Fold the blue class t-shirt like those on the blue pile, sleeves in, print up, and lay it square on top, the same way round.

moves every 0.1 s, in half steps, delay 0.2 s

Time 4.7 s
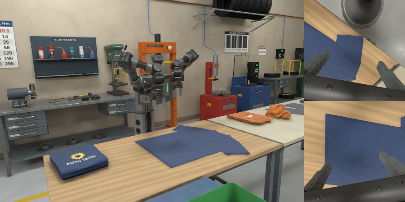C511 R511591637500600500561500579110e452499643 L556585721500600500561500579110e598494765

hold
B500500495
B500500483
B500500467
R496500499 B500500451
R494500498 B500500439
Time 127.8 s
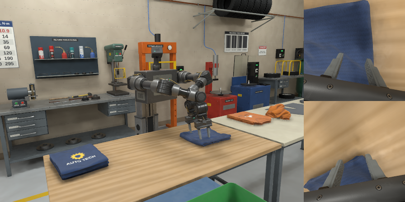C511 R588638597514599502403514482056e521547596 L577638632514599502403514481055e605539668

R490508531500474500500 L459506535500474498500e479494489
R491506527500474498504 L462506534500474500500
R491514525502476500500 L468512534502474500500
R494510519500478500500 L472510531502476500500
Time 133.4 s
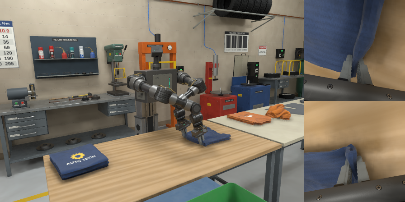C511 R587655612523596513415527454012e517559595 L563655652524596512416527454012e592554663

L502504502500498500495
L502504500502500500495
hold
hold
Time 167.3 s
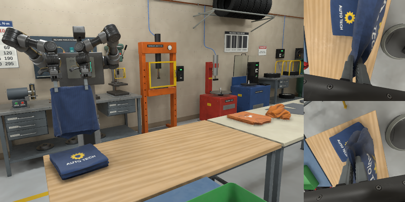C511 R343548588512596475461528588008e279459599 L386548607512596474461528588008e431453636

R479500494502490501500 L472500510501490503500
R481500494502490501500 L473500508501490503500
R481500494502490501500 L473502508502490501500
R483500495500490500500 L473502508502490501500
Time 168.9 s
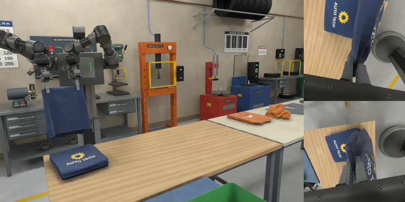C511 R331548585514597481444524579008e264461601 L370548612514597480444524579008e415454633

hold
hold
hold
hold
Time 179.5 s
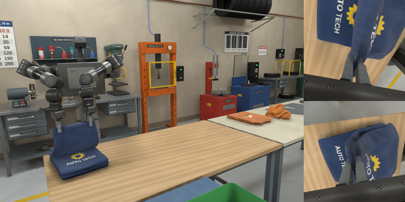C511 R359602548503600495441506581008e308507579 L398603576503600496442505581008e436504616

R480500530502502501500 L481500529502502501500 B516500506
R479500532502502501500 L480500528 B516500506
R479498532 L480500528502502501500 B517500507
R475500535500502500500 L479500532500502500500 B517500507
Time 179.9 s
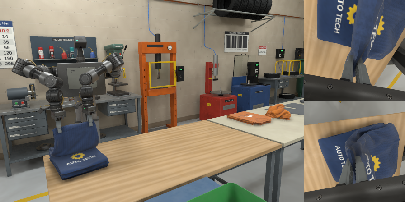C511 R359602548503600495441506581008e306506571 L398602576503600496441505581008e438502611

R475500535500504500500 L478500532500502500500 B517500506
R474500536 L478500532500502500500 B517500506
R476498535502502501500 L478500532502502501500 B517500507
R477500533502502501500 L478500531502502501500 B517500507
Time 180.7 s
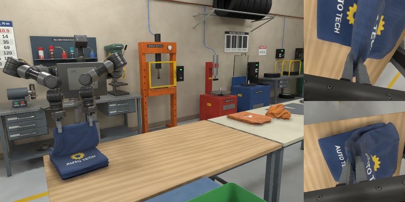C511 R360602548503600496441505580008e303505555 L398603576503600496441505581008e444501600

R476498533e481490501 L478498529500502500500 B516500506
R477498531500502500500 L481500528500502500500 B516500506
R478500529500502500500 L481500526 B515500506
R480500528 L482500525502502501500 B514500506
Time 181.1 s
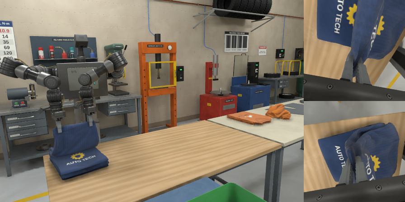C511 R359602548503600496441505581008e304504547 L398602576503600496441505581008e446501595

R480500528502502501500 L482500524 B514500505
R481500526 L482500524500502500500 B513500505
R479500525500502500500 L483500523500502500500 B512500505
R483500522500502500500 L485500519500502500500 B511500505
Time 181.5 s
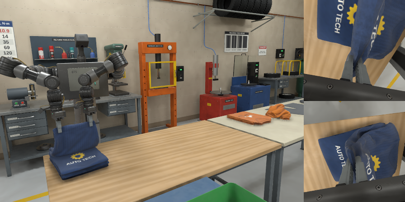C511 R360602548503600496441505580008e305504541 L398602576503600496441505581008e447501590

R484498521500502500500 L485498519500502500500 B510500504
R485498519 L486498517500502500500 B509500503
R486500517500502500500 L488500514 B508500503
R487500515 L490500513 B507500502
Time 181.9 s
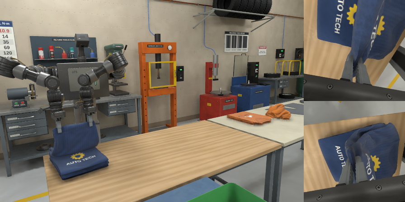C511 R359602547503600496441506581008e306504535 L398602576503600496441505581008e447501586

R490500513 L491500511502502501500 B506500502
R492500509 L493498508 B505500502
R493498508 L494500506 B504500501
R494500506 L497500505500500500500 B502500501
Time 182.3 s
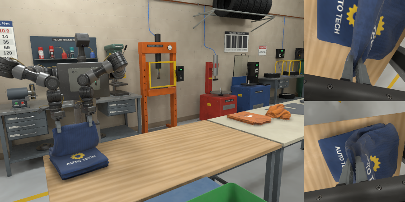C511 R359602548504600495441506581008e306504532 L397603576503600496442505581008e447501583

R496500502500502500500
R496500502 L496498502
hold
L500500500500500500500
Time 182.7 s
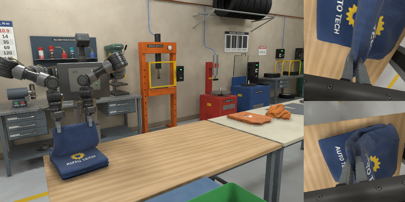C511 R359602547504600495441506581008e307504531 L397603575503600496442505581008e447501582

hold
L500500500
hold
hold
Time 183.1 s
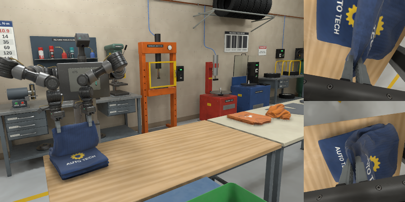C511 R358602548504600495442506581008e306504531 L397603575503600496442505581008e447501582

hold
hold
R501500498 L501500498
R504500493502500501500 L504500493
R507500488 L510500487502498501500
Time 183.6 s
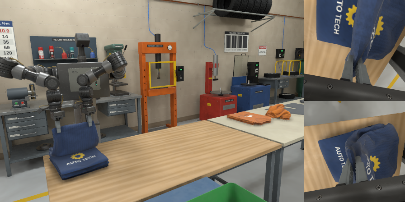C511 R358602548504600495442506581008e306504531 L397602576503600496442505581008e447501582

R511502481502500501500 L513500482
R513504478503500502500 L513502478502500501500
R514504476 L514504476503502502500
R515504474501500503500 L515506474
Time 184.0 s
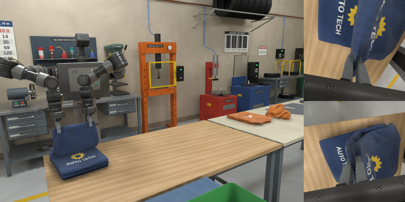C511 R359603545503600496442505581008e307505531 L398602573503600497441504581008e448502583

R515506474502500504500 L516508472502500504500
R516508472 L517508471502500504500
R514510471503500502500 L517510471502500504500
R516512472503500502500 L517512471503500502500
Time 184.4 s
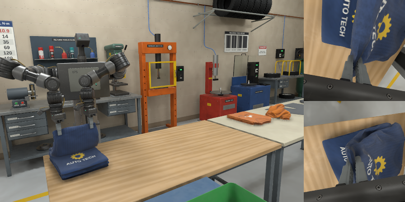C511 R362604540501600498442502581008e309506531 L401604568501600498442502582008e451503583

R516516472505500503500 L516514472505500503500
R516518472 L516516472505500503500
R516520472503500502500 L516520472504498505500
R517522475504500505500 L517524475504498505500
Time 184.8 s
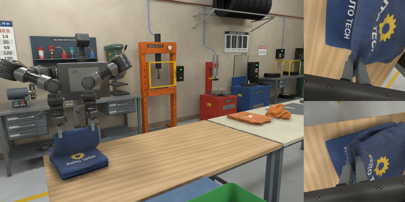C511 R366606534499600501442499582008e313508530 L405606562499600501443499582008e453506583

R516522477504500505500 L517524480505500503500
R515524479505500503500 L514524480505500503500
R513524482505500503500 L511524481
R512524484503500502500 L510524483503500502500
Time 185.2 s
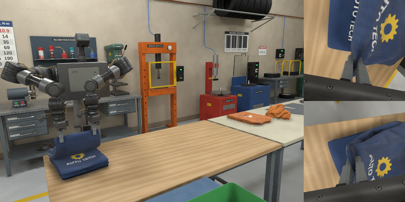C511 R369611529497600504442495581008e318512530 L408611557497600505442494581008e455510583

R510522487503500502500e528508503 L511522485505500503500
R509518489503500502500e526506504 L509518489
R507508492e511506502 L506510494
hold
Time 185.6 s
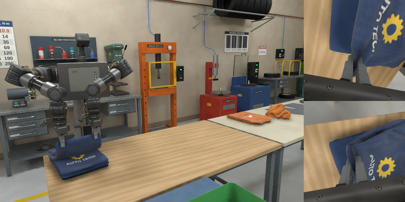C511 R371616526495600508443491581008e323515530 L410616553495600508443491581008e454514582

hold
hold
L502500501502500501500
L502502501
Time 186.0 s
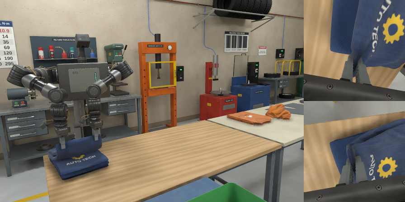C511 R372617525494599508443490581008e325516530 L411617552494600508442490581008e454516582

hold
hold
hold
hold
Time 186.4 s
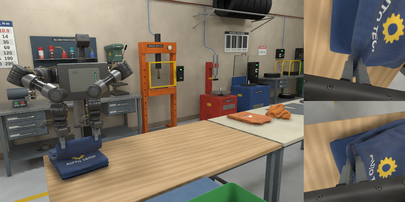C511 R372617525494599508443490581008e325516530 L411617552494599509443489581008e455516582

hold
R500500500
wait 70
R502504497502500501500 L502504497
R507508492503500502500 L505508491502500501500
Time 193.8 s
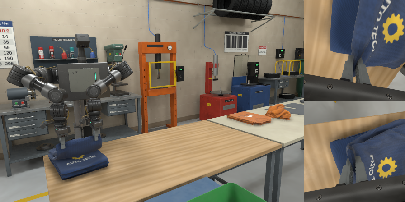C511 R372617525494599508443490581008e325516530 L411617552494599509443489581008e455516582

R510514487 L510512487503500502500
R511516485502500504500 L511514485504500505500
R511518485504500505500 L511518485504500505500
R511518485505500503500 L511520485505500503500
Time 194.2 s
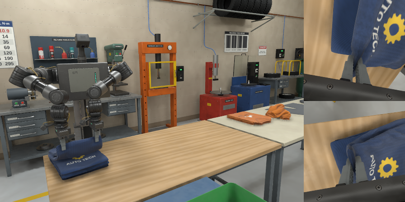C511 R373619523493599510443488581008e327517531 L412619550493599510443488581008e454517582

R509520484505500503500 L511522485505500503500
R509522484505498503500 L509522484505500503500
R510526487504500505500 L507524488504500505500
R509526489504500505500 L509526489506500506500
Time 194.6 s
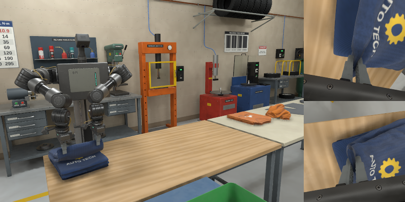C511 R376623520491599514443483581008e333521532 L415623547490599514443483581008e453521581

R511526490507500504500 L511526490507500504500
R508526491507500504500 L508526491507500504500
R505528491504500505500 L505526491505500503500
R504526493504500505500 L506528494505500503500
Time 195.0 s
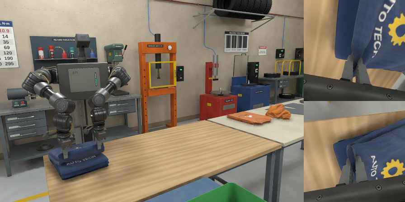C511 R378629517488598518444478580008e341527534 L416629545488598518444478580008e450526581

R506524494505500503500 L505526496505500503500e483536502
R505524496505500503500e536540521 L504524498506500506500e486538501
R504522498504500505500 L504520498
R503518499504500505500 L502516497503500502500
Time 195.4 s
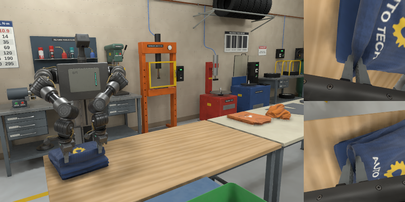C511 R379634516485597521444474579008e349533537 L417634544485596522445474579008e446533580

hold
L499502502502500501500
hold
L500500500
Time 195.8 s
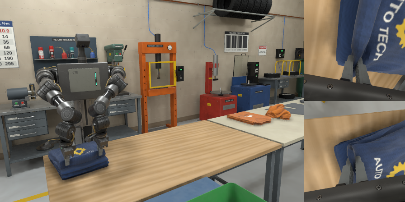C511 R379637515483596524445471578008e355539541 L418637543483596524445471578008e443537581

hold
R500500500
hold
hold
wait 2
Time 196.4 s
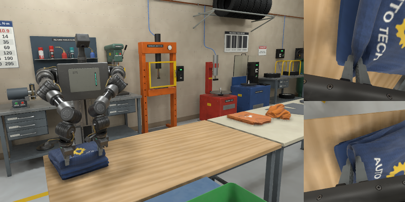C511 R379637516483596524445471578008e355539541 L418637543483596524445471578008e443537581

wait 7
R500500500499500497511 L500500500498500499510
R501502498498500496521 L503502499497500498520
R499502497493500496500 L504502498493500496500
R502502497490500494524 L502502497491500492522
R504500493487500490500 L503500495487500490500
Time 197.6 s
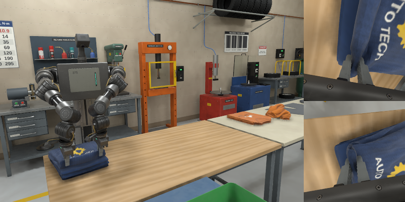C511 R379637515484596522445473579019e353539540 L418637543484596522445473579021e444537581

R508498491484500488500 L505498491485500489500
R510498487484500488500 L510498487484500488500
R515500483484500488500 L513500482484500488500
R515500479484500488500 L515502479483500490500
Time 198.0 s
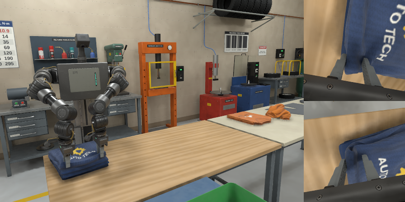C511 R380637514491599512443485581036e345536536 L419637541491599513443484581036e447535581

R516500477484500488500 L516502477483500490500e511502502
R517500475485500489500 L517502475485500489500e505508503
R519502476487500490500 L519500476489500491500e503512502
R517500475491500492500 L519500476491500492500e499506502
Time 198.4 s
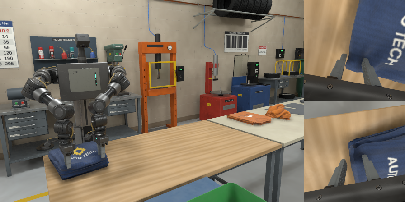C511 R383637509499600501442498582036e339534534 L422638537499600501443498582036e449534581

R517498475491500495500 L519498476491500495500
R515494479493500496500 L514494480493500496500
R512486484495500497500 L513484482495500497500
R508470491 L507470488497500498500
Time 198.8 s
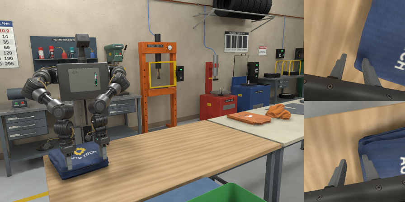C511 R387637504504600494442507582036e338535534 L426637532504600495443506582036e449535581

R505456496 L503456495
R497442505 L496442507
R488432516503500502500 L489432519503500502500
R479426527507500504500 L480426530507500504500
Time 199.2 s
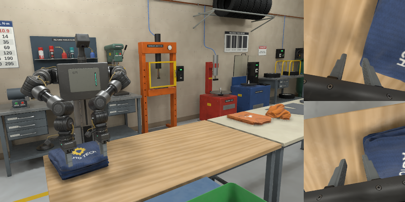C511 R388631503505600493442509581036e338532533 L427631530505600493443509582036e450531581

R475430534507500504500 L476430532509500505500
R483456525505500503500 L484456523
R494482510 L494484510
hold
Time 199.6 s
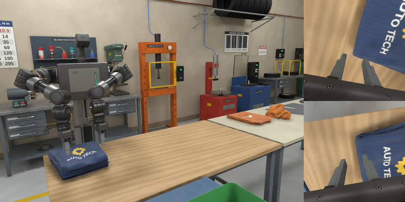C511 R384617508503600496442505582036e332521531 L423616535502600496443504582036e454520582

R501502498 L501502498
hold
hold
hold
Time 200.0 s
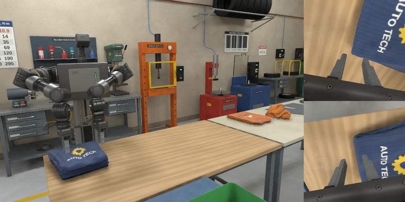C511 R384616508502600497442504582036e331520531 L423616536502600497443504582036e455519582

R499500502 L499498502
hold
L500500500
hold
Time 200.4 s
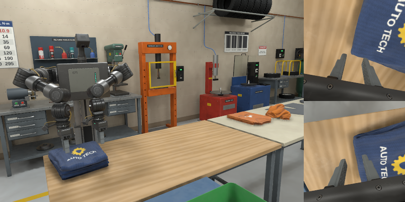C511 R384616509502600497442504582036e331520531 L423616536502600497443504582036e455519582

hold
R485498510500500500503 L498500520500500500503
R468500518500500500505 L497500537500500500505
R455500525 L496498554
R452498527502500501504 L494498557502500501504
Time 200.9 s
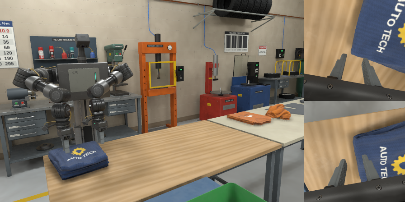C511 R383616509502600497442504582036e330520531 L423616537502600497443504582039e455519582

R445498530 L495500564
R442500531502500501504e442490496 L493502568502500501504
R440502535e441490498 L492502572502500501500
R439502536502500501505 L491502574502500501505
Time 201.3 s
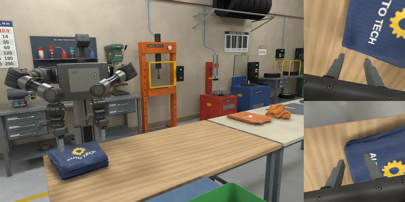C511 R373616514502600498442503582046e319519530 L422616549502600497443503582045e462518584

R438502538 L490500576
R437502540502500501505 L488502576503500502505
R437502540502500501500 L489502575
R440502539503500502505 L488504572502500501505e505504503
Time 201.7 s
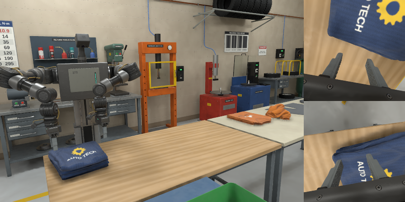C511 R361616522501600498442502582055e307518529 L420616564501600498443502582054e468518586

R441504542 L485504573502500501500e500502500
R446504540 L483504569
R448506541 L482506566
R451512541 L481512563
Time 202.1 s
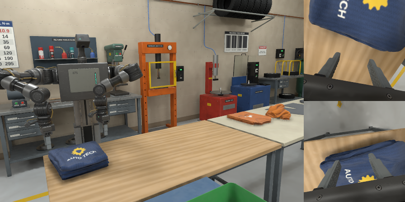C511 R348617530501600500443501582065e295518531 L417617578500600499442501582064e470519587

R455518536 L483516557
R456524535e472510509 L485524554
R460528532e477514507 L485528549502500501500
R466530531e475520506 L485530545
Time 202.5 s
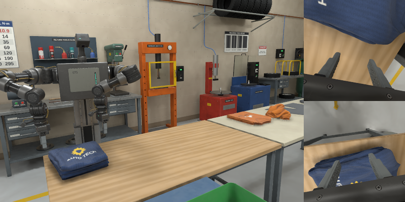C511 R338619538501600500442501582065e285520533 L414619591500600499442501582064e467522586

R469530528 L486530540
R472530528 L485530538
R477528524 L486528531
R482522519 L490524524
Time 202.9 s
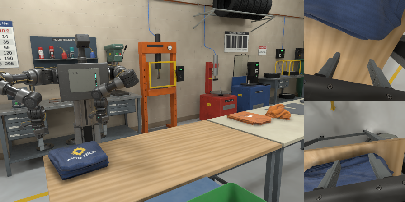C511 R331625544501600500442501582065e280523534 L411625601500600500442500582064e463529584

R489512510 L495514516
R497504505
hold
hold
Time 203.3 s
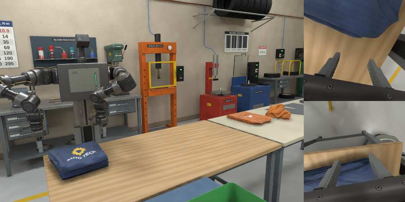C511 R327630548501600500442500582065e277527536 L408630606500600500442500582064e459535584

hold
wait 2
R501500498 L501500498
hold
hold
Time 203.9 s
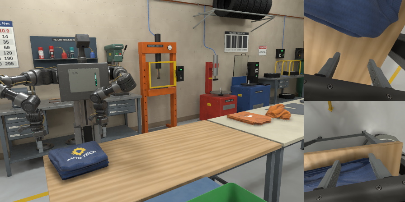C511 R327630548500600500442500582065e277527536 L408630606500600500442500582064e459535584

hold
R504512498500500500495 L500512496500500500496
R506524494500500500488 L499526490500500500488
R507536492 L497536485
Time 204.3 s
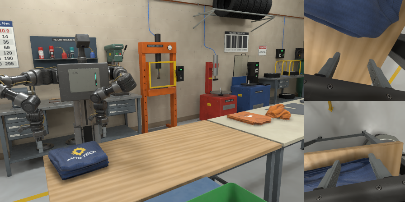C511 R327630548501600500442500582065e277527536 L409630606500600500442500582064e459535584

R510538492499500502484 L496538484500500500493
R507542495 L496540486
R505540499e517524498 L494540490
R503538502e510518499 L494538494
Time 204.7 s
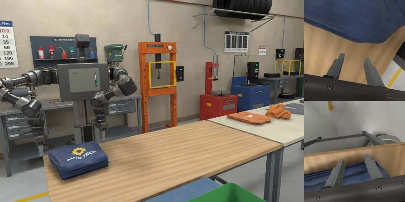C511 R329637546500600500442500582045e279532535 L408637603500600500442500582045e460541585

R505534503 L493534496
R503530502 L495530497
R503522502 L495522497
R509512505 L494514494
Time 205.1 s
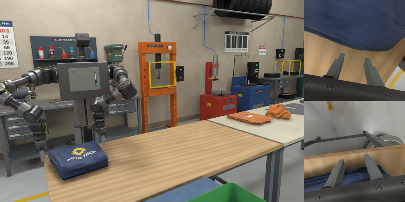C511 R330645547500600500442500582045e282537535 L407645601500600500442500582045e459547586

R515504511 L488506493
R516500512 L486500492
R515498511 L484496491
R515496511 L487494490
